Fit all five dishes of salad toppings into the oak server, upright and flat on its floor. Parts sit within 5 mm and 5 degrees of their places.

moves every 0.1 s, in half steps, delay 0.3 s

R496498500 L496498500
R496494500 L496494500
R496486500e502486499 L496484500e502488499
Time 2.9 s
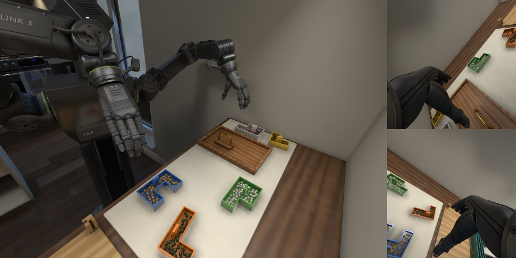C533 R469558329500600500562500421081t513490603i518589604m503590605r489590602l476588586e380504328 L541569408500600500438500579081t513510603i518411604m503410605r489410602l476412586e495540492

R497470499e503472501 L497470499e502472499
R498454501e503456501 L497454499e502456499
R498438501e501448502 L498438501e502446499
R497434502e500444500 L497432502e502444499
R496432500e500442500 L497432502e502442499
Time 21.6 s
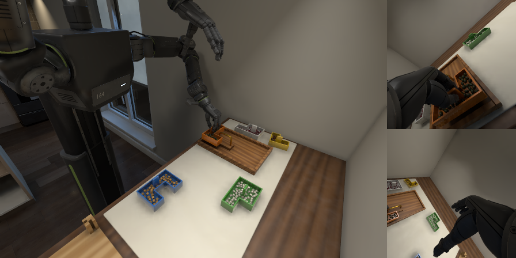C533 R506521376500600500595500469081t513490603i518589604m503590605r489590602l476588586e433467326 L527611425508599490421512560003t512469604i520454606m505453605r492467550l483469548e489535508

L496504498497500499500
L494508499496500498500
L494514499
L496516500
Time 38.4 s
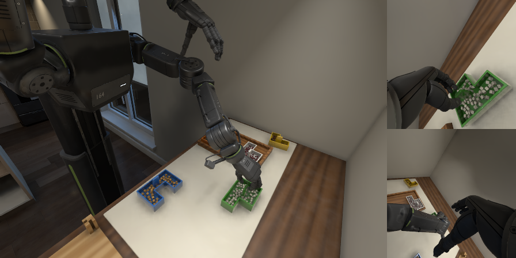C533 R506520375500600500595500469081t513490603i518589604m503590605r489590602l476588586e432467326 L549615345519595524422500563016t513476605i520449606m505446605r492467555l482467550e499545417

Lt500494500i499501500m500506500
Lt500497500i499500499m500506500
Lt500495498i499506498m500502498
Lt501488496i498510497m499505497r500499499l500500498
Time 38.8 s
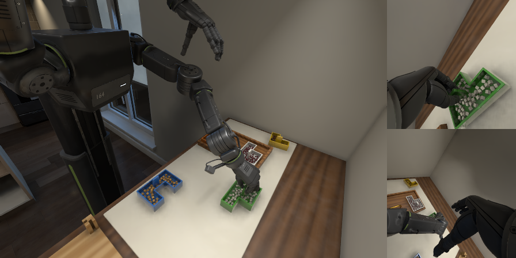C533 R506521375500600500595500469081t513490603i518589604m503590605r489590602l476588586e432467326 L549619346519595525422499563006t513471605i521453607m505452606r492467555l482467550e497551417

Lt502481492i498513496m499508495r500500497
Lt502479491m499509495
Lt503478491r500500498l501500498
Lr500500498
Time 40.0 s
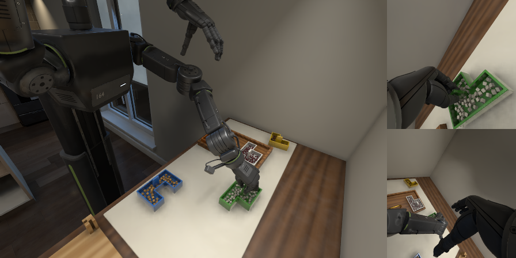C533 R506520375500600500595500469081t513490603i518589604m503590605r489590602l476588586e432467326 L549619346519595525422499563003t512470605i521456606m504454605r492466550l483468547e497551417

hold
hold
hold
hold
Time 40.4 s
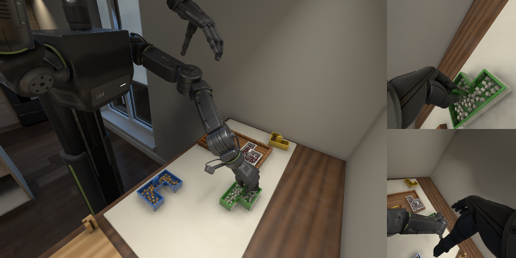C533 R506520375500600500595500469081t513490603i518589604m503590605r489590602l476588586e432467326 L549619346519595525422499563003t512470605i521455606m504454605r492466550l483469548e497551417

L498482504
L499460506e510496520
L498430515500506500500e526490545
L499406532500514500500e540476571
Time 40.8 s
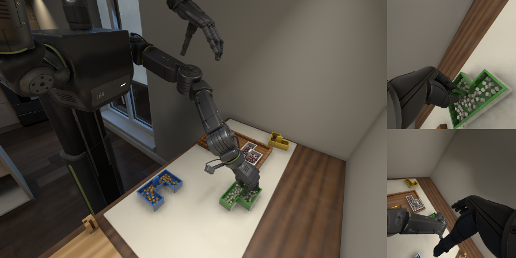C533 R506520375500600500595500469081t513490603i518589604m503590605r489590602l476588586e432467326 L549619346519595525422499563003t512470605i521455606m504454605r492466550l483469548e497551417

L500394559500530500500
L500394590498546501500
L499414619498560501500
L499440640498570501500
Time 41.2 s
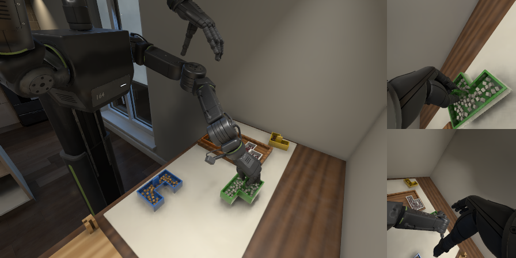C533 R506521375500600500595500469081t513490603i518589604m503590605r489590602l476588586e432467326 L549610348520595524425499566003t512470605i521455606m504454605r492466550l483469548e500550422

L499466652498576501500
L499484656499578503500e495474683
L499492656499580503500e482474665
L499496656499580503500
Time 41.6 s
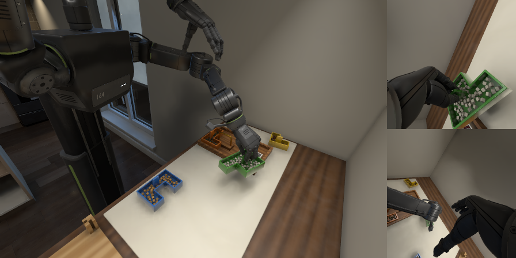C533 R506521375500600500595500469081t513490603i518589604m503590605r489590602l476588586e432467326 L549598365526595516448500585003t512470605i521455606m504454605r492466550l483469548e509544447

L501496655499580503500
L504496656498578501500
L504496656498580501500
L503496654498580501500
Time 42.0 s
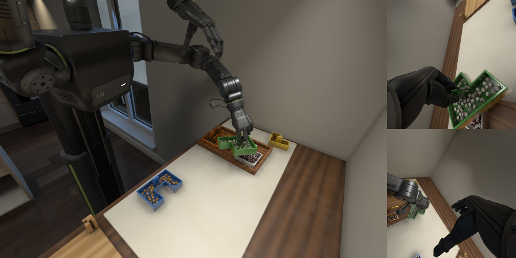C533 R506521376500600500595500469081t513490603i518589604m503590605r489590602l476588586e432467326 L550597388529596505488499599003t512470605i521455606m504454605r492466550l483469548e507540474

L502498653498580501500
L502504645497578502500e479510534
L500526616498564504500e490508514
L499548581499546503500e498516497
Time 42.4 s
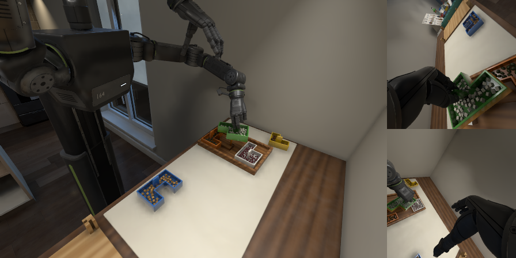C533 R506521376500600500595500469081t513490603i518589604m503590605r489590602l476588586e432467326 L551597412528596493529498596003t512470605i521455606m504454605r492466550l483469548e500542491

L498556546e504522488
L498550523500512500500e504520488
L496532509
L497518502
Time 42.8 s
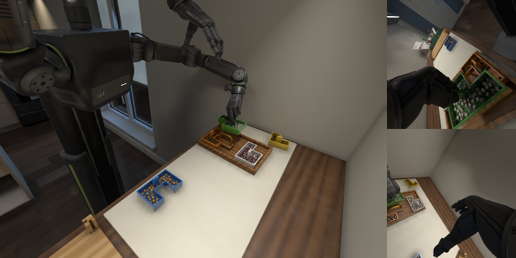C533 R506520376500600500595500469081t513490603i518589604m503590605r489590602l476588586e432467326 L551601429523596483558500581003t512470605i521455606m504454605r492466550l483469548e497543495

hold
hold
L497498499502500499500
hold
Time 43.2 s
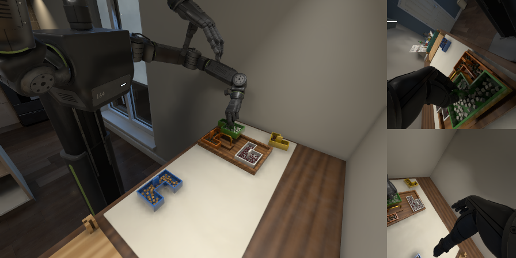C533 R506521376500600500595500469081t513490603i518589604m503590605r489590602l476588586e432467326 L551607431522596482561500579003t512470605i521455606m504454605r492466550l483469548e497546494

hold
hold
hold
L496494498
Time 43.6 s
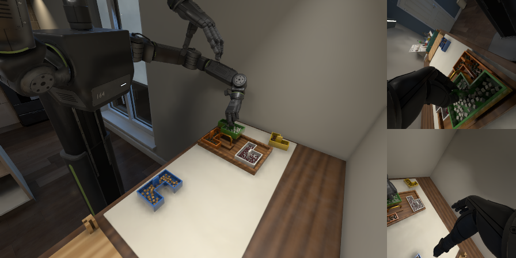C533 R506521376500600500595500469081t513490603i518589604m503590605r489590602l476588586e432467326 L551608431523596483561500579003t512470605i521455606m504454605r492466550l483469548e498546494

L495494496
hold
L495496496
hold
L496496498
hold
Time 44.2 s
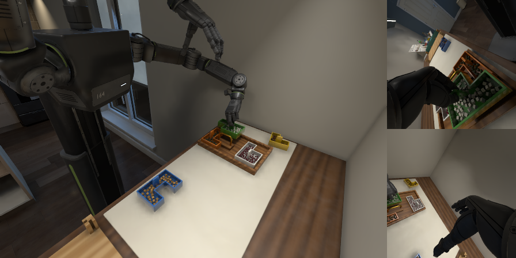C533 R506521376500600500595500469081t513490603i518589604m503590605r489590602l476588586e432467326 L551607431523596483561500579003t512470605i521455606m504454605r492466550l483469548e498546494

hold
L497500499501500502500
L497502499502500503500
L497508499
L497514499
L496522498
L496528498
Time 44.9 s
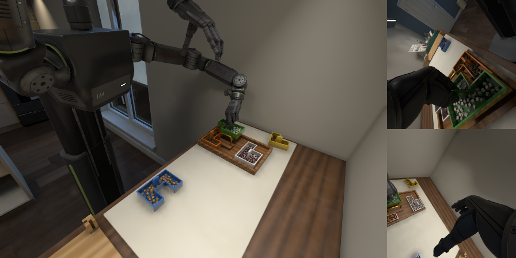C533 R506521376500600500595500469081t513490603i518589604m503590605r489590602l476588586e432467326 L551608431522596483561500579003t512470605i521455606m504454605r492466550l483469548e498546494

L496532498
L497534499
L497528499
L496520500
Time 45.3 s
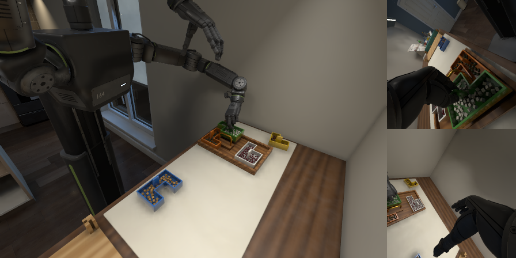C533 R506521376500600500595500469081t513490603i518589604m503590605r489590602l476588586e432467326 L551612431521596484561500579003t512470605i521455606m504454605r492466550l483469548e498548492

L496510498
L496504498
hold
hold
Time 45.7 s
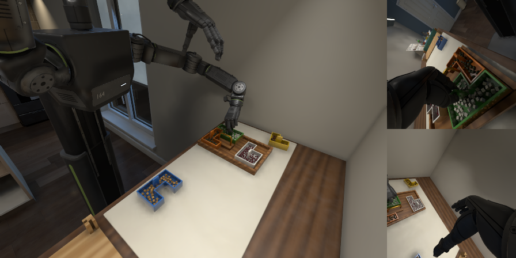C533 R506521376500600500595500469081t513490603i518589604m503590605r489590602l476588586e432467326 L551616431521596484561500579003t512470605i521455606m504454605r492466550l483469548e498550491

L497498499
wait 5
Ri501500500r500493501l500499501
Rm501500500r500468497l501483506
Ri502500500m502500500r501447476l505456499
Rr502453458l506447476
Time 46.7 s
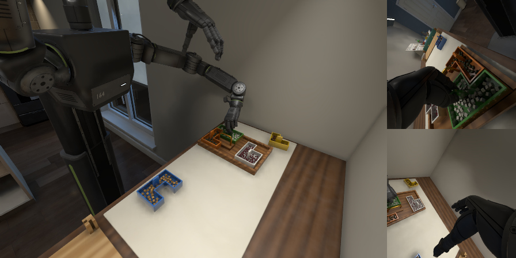C533 R506521376500600500595500469081t513490603i518589604m503590605r489590602l476588586e432467326 L551617431521596484561500579003t512470605i521455606m504454605r492466550l483469548e498551491

Rr502474460l504463460
Rr500495476l501486465
Rr500499493
Rr500500495l501500495
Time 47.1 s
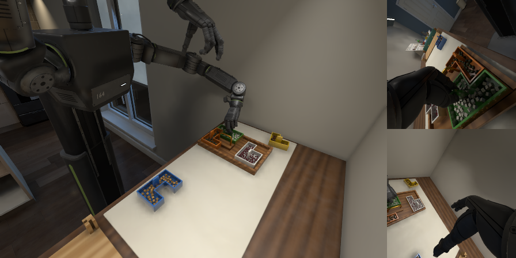C533 R506521376500600500595500469081t513490603i519589604m505590605r491539582l481546586e432467326 L551617431521596484561500579003t512470605i521455606m504454605r492466550l483469548e498551491

R493504497500494500500t500505501i500492501m500494500l501500498 Lt501489497i499505499m500504498
R489514493500484500500t500511501i500486501m500489500 Lt500501500i500501500m500501500
R484528489500470500500t500511501i500486501m500488500 L497492499i500499500m500499500
R476542484500454500500t500513500i500489500m500488500 L496480498t500501500i499498500m500498500
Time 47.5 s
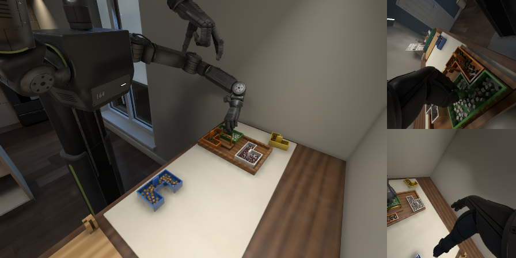C533 R506521376500600500595500469081t513489603i520589604m505590605r491533558l482532551e432467326 L551617431521596484561500579003t512470605i521455606m504454605r492466550l483469548e498551491

R470556479500438500500t500512500i500489500m500488500 L495458496t500501500i500495501m500497500
R465566475502426499500t500512500i500489500m500488500e491562404 L491432494t500502500i500495500m500497500
R460576473502418499500t500513500i500489500m500488500e491574399 L479412485503500501500t500507499i500486499m500492500r500500502l500499501e498456520
R460580473502414499500t500511500i500495500m500488500e492584401 L461400472505500504500t501508499i499488499m500492500r500500503
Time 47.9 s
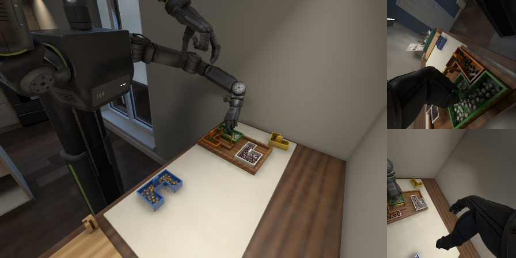C533 R504524375500600500598500481061t513501605i520574606m505577605r492533556l482533550e432469321 L551616431521596484561500579006t512473605i521455606m504453605r492466550l483469548e498551491

R458582475500412500500t500509500i500494500m500495500e493592407 L440402457505500508500t501505499i499491498m501493500r500500503
R460582473500412500500t500503500m500495500e496600415 L421416443507500512500t500501500r500499503l500499501
R460582473500412500500i500499500m500499500e497602424 L408438433509500514500t500499500
R460584473500412500500t501509498i500494499m500493498r500500499l500500499e498604433 L397456423510500515500r500500502
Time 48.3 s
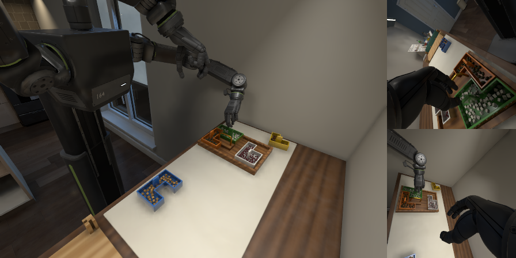C533 R499535371500600500598500522033t513516605i520561606m505562605r492533556l482533550e430479306 L549605429521597485561499579019t512478605i520446607m504446605r492467551l483468549e498545494

R460586473500412500500t500501500i500499500m500499500l500501500e501604442 L390470420510500515500i500501500l500500501
R460586473502412499500t500508498i500495499m500496499e503602453 L387480418511500517500
R460588473502412499500t499497501i500502500m500502501l500500501e505596464 L387488418511500517500
R461588475502412499500 L387492418511500517500
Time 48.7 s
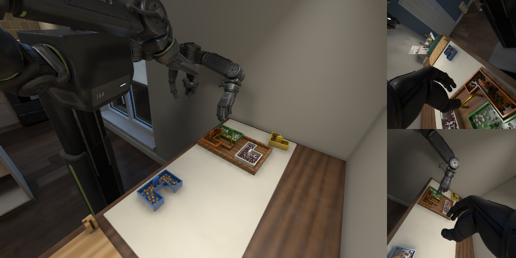C533 R494548367500600500577501564025t513520604i520558606m505558605r492533556l482533550e430494294 L536594420515598489561499580024t513479604i520442605m505443605r492466554l483468550e498540496

R461590475500412500500 L393496424510500515500
R461590475500410500500 L405496432509500514500
R461594475500410500500 L425498448506500510500
R459596476500410500500e527562502 L446498463504500507500
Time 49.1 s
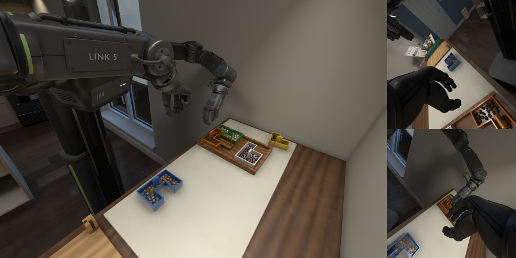C533 R488561363500600500541500591021t512523604i520557605m505557605r492533555l482533550e430509287 L519592408507600495561499580024t513479604i520443605m505443605r492466555l483468550e500538492

R459598476500410500500e535554511 L464498477503500505500
R460602478500412500500
R460608478500412500500
R460616478500412500500
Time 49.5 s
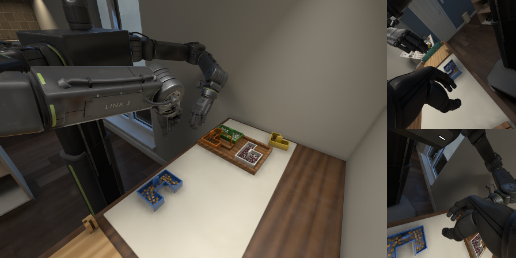C533 R482576359500600500494500600024t512521605i520558605m505557605r492533555l482533550e433521286 L506591398501600500561499580024t513479604i520443605m505443605r492466555l483468550e503539486

R463616479500418500500e546554528
R467612481500428500500e544538529 Le502494496
R474596485500446500500e543524530
R482574490500464500500e531518523
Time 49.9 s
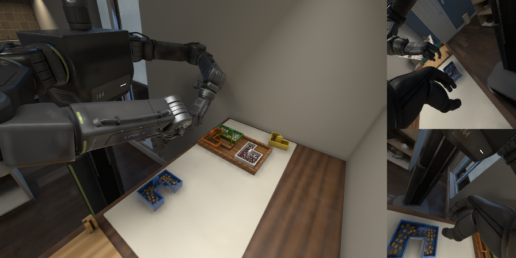C533 R476593355500600500450500586024t512521605i520558605m505557605r492533555l482533550e439530288 L504591397500600501560499580024t513479604i520443605m505443605r492466555l483468550e504539485

R490550495
R493530497
hold
hold
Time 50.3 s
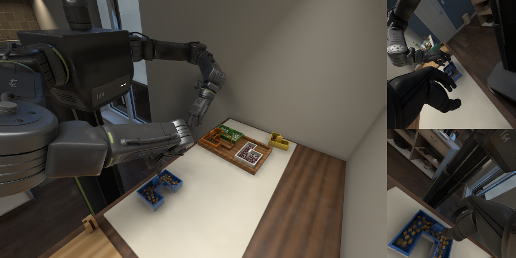C533 R472608353499600500424499565024t512521605i520558605m505557605r492533555l482533550e445535292 L504591397500600501560500580024t513479604i520443605m505443605r492466555l483468550e504538485

hold
hold
hold
hold
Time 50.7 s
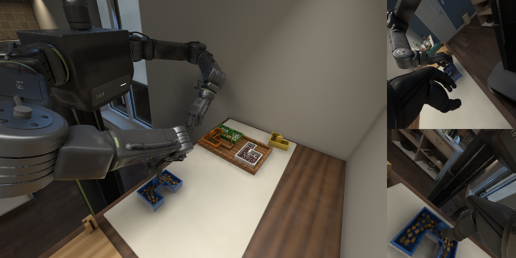C533 R471612352499600500422499563024t512521605i520558605m505557605r492533555l482533550e446536293 L504591397500600501560500580024t513479604i520443605m505443605r492466555l483468550e504537485

R498498501 L498500501
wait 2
R499514503499498498500t500506500i500495500m500495500 L498500501
R501530502
R501542502t500506500m500495500
R499542503t500506500i500495500m500495500
R498530501t500505500i500495500m500495500
R498516501502500499500t500505500i500495500m500495500
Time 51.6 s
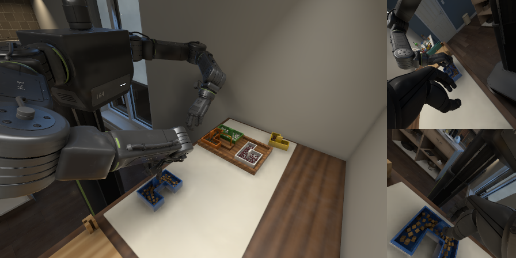C533 R472614353500600500422500562017t512525605i520555605m505554605r492533555l482533550e446537293 L504591397500600501560500580024t513479604i520443605m505443605r492466555l483468550e504538485

Rt500506500i500495500m500494500
Rt500501500i500495500m500499500
Rt501506498i500498499m500497498
R497502499t502514494i499496497m500495496r500501498l500500498
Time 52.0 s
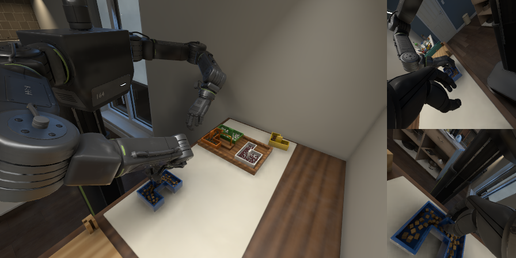C533 R472619353500600500421500562006t512530605i520549605m505549606r492533555l482533550e447540295 L504591397500600501560500580024t513479604i520443605m505443605r492466555l483468550e504538485

Rt502521491i498493496m499492495r500500497l501500498
Rt502521491i498492497m499491496
Ri498491497r500500498l501501498
Rr500500498l501500498
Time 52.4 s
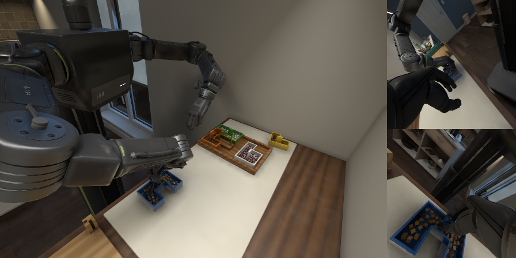C533 R472620353500600500422500562004t513531605i520548605m505547605r492534555l482533550e447541294 L504591397500600501560500580024t513479604i520443605m505443605r492466555l483468550e504538485

Rr500500498
Rr500500498l500500498
Rm500491495l501499501
Rr500501498
hold
Rl501499501
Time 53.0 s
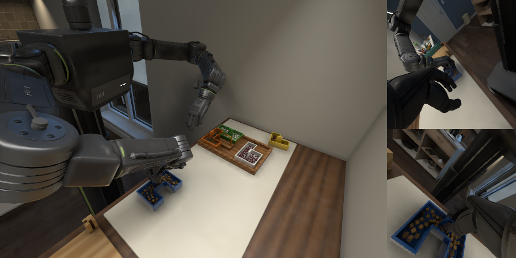C533 R472620353500600500422500562003t512532604i520548605m505548605r492534550l482533546e447541294 L504591397500600501560500580024t513479604i520443605m505443605r492466555l483468550e504538485

Rl501499501
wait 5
R499482498500502500500
R500462496500506500500e496474493
R505438485499516498500
R509426473499528498500
